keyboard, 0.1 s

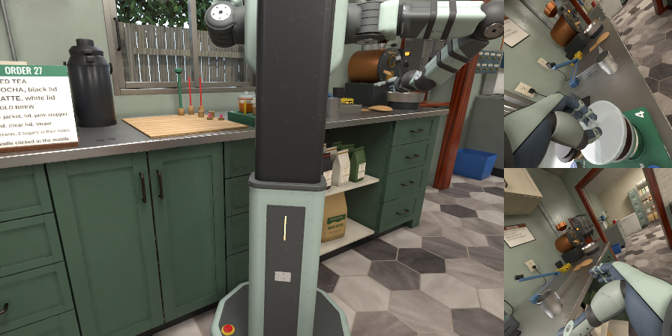R 540 39 1262, -53 18 83, 84 0 54, 81, tips 13 -16 101, 18 94 102, 3 95 103, -11 95 99. L 151 40 1412, 5 100 0, -44 2 -90, 10, tips 14 -28 103, 20 -51 105, 5 -51 104, -8 -36 47. Base. Camera 1131, 0 30 95, 100 -1 0

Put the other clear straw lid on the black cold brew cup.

R> x1 L> a1 f9 j1 x10
